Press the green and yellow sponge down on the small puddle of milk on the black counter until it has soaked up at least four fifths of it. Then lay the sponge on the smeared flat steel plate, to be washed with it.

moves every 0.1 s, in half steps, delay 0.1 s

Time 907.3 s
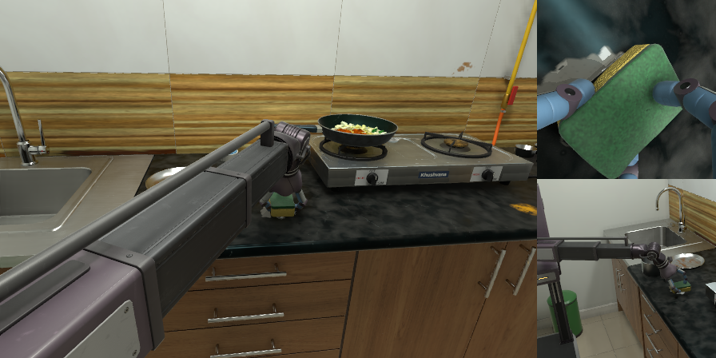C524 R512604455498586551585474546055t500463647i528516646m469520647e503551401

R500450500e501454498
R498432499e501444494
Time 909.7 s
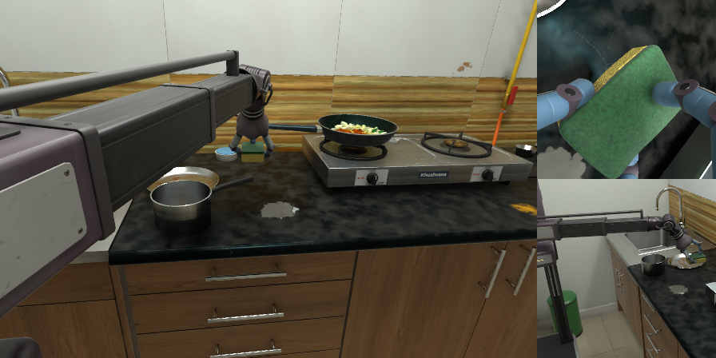C524 R488577484499584554586473544055t500463647i528516646m469520647e485525425

R369500516
R367502508498500499500
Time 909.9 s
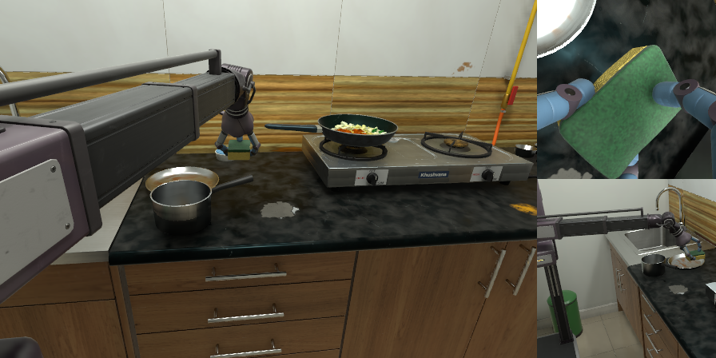C524 R477576486499584555586473544055t500463647i528516646m469520647e476525428

R368502501
R367504499496502500500
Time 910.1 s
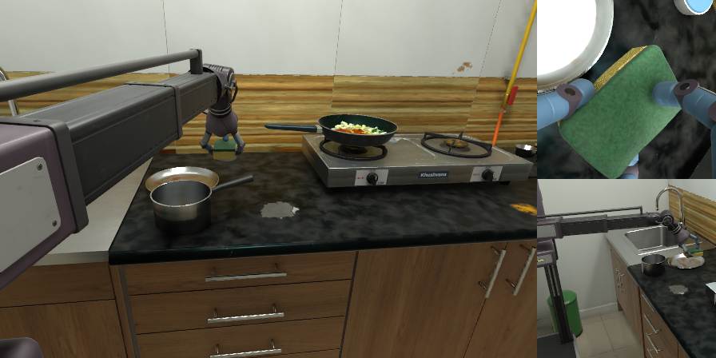C524 R467577487499584554586473543055t500463647i528516646m469520647e466525428

R369504498495502502500
R380504499493502501500
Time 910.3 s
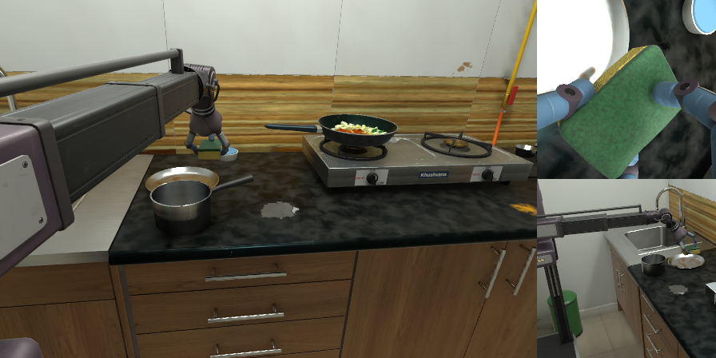C524 R456577486499584554586473543055t500463647i528516646m469520647e457525428

R394504501
R419504502496500500500
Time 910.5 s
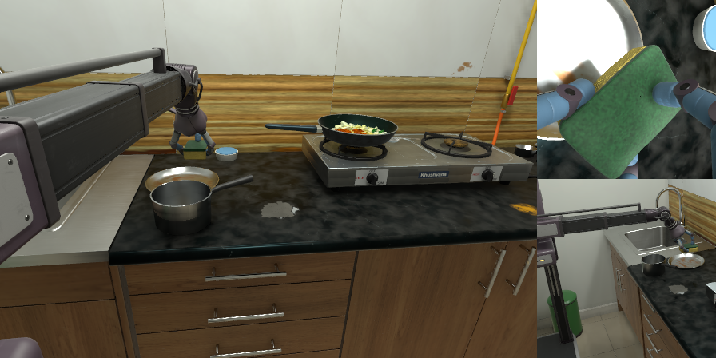C524 R447578486500585552586474543055t500463647i528516646m469520647e448525429

R441504502
R465502503
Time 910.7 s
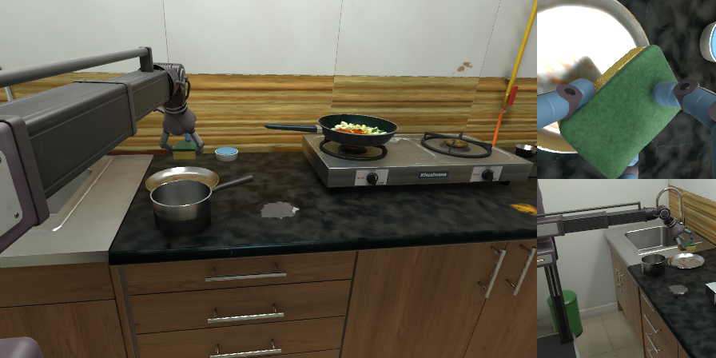C524 R440578487500586551586474544055t500463647i528516646m469520647e441525430

hold
hold
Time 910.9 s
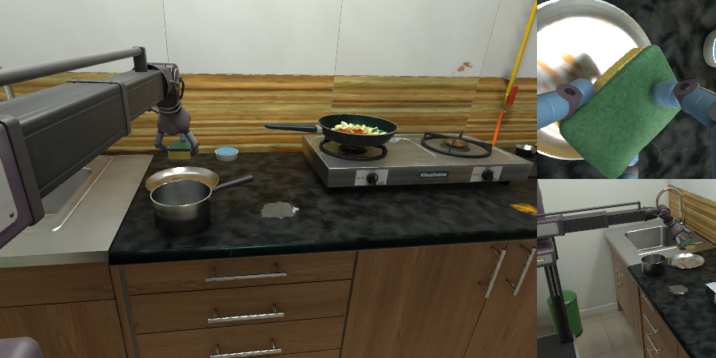C524 R437578487500586551586475544055t500463647i528516646m469520647e438525430

hold
R498500499
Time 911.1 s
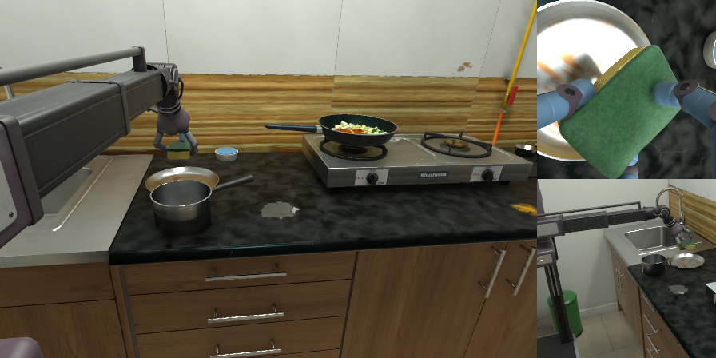C524 R437578487500586551586475544055t500463647i528516646m469520647e437525431

hold
hold
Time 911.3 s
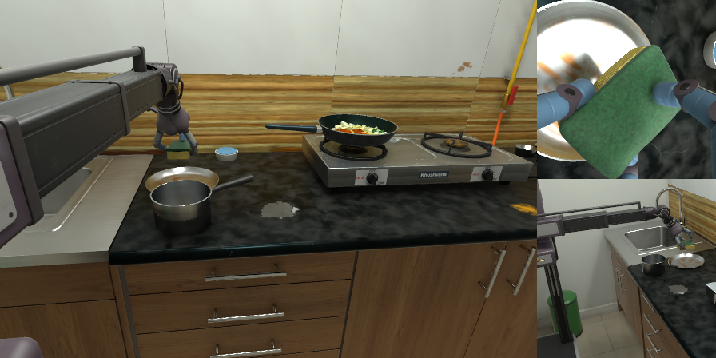C524 R437578487499586551586475544055t500463647i528516646m469520647e437525431

hold
R500508500e499508502
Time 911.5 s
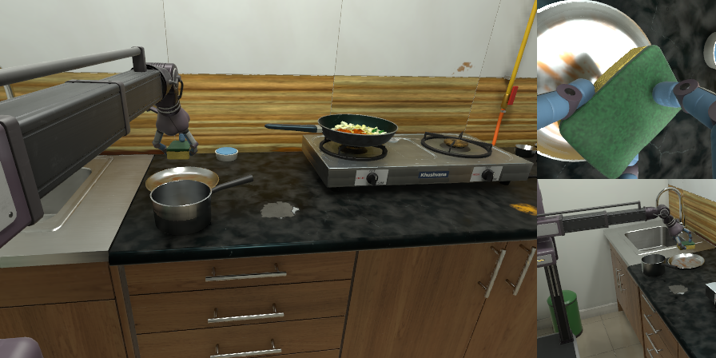C524 R437578487499586551586475544055t500463647i528516646m469520647e437525431

R500524500e499524502
R500542500e499542502
